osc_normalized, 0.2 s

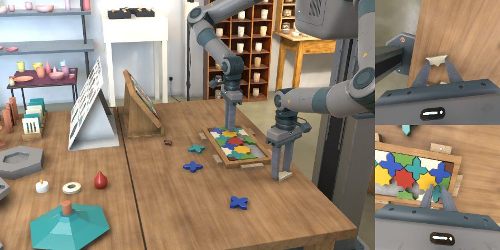R 369 -100 37, 0 -1 -100, 0 -100 1, 27. L 310 254 17, -1 0 -100, 90 43 -1, 48. Base. Camera 893 1299 683, -22 -89 -40, -97 24 1

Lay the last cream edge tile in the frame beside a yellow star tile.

[0.012, 0.005, 0.095, 0.000, 0.000, 0.000, 0.58, -0.002, -0.002, 0.094, -0.002, 0.004, 0.000, 0.40, 0.000, 0.000, 0.000]
